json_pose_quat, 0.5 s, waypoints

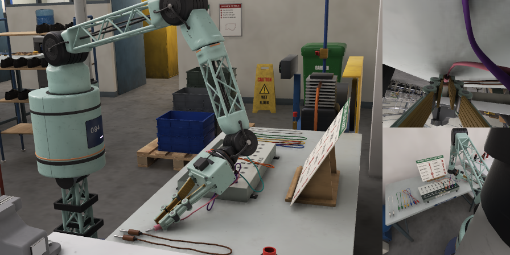R 668 -504 25, -48 -72 -50, 84 -55 -1, 14. Base. Camera 1190 -1620 633, -35 90 -26, 94 35 -4
{"arm": {"position": [0.668, -0.504, 0.025], "rotation": [0.236, 0.760, 0.413, -0.444], "gripper": 0.014}, "base": [0.000, 0.000, 0.000]}

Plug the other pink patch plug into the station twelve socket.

{"arm": {"position": [0.669, -0.496, 0.159], "rotation": [0.241, 0.853, 0.349, -0.305], "gripper": 0.008}}
